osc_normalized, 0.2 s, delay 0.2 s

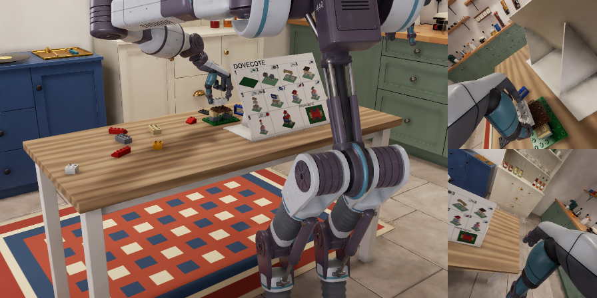R 406 -489 352, 0 0 -100, 100 0 0, 119, tips 21 -14 152, 30 130 154, 6 130 155. L 698 125 91, 0 -1 -100, -31 95 -1, 36, tips 21 -19 153, 21 -96 154, 9 -55 79. Base. Camera -1159 609 594, 90 -25 -35, -26 -97 0

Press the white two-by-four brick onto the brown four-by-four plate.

[0.000, 0.000, 0.000, 0.000, 0.000, 0.000, -1.00, 0.000, 0.000, 0.000, 0.000, 0.000, 0.000, 0.000, 0.000, 0.000, 0.000, 0.000, 0.000, 0.003, 0.005, -0.001, 0.65, 0.000, 0.000, 0.000, 0.000, 0.000, 0.000, 0.000, 0.000, 0.000, 0.000, 0.000, 0.000]
